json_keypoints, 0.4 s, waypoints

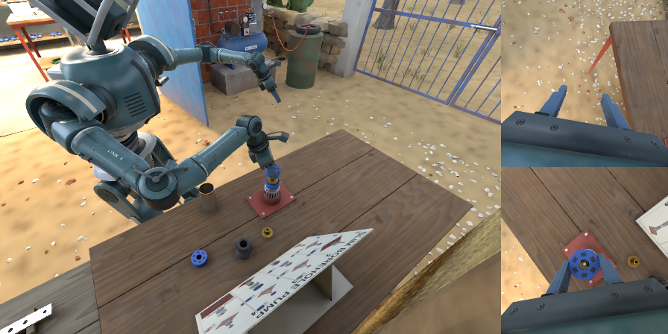R 574 -56 164, 38 12 -92, 31 -95 1, 49. L 533 441 196, 47 20 -86, 40 -91 1, 64. Base. Camera 603 -638 725, -14 71 -69, 98 18 -1
{"right": {"points": [527.7, -69.9, 273.9, 562.9, -23.1, 163.7, 584.2, -88.2, 164.1]}, "left": {"points": [477.1, 416.9, 299.1, 550.0, 402.1, 196.0, 516.1, 479.0, 195.3]}, "base": [0.0, 0.0, 0.000]}

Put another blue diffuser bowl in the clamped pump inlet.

{"right": {"points": [527.6, -69.9, 243.5, 564.5, -27.5, 133.4, 582.8, -83.3, 133.7]}, "base": [0.1, 0.1, 0.000]}
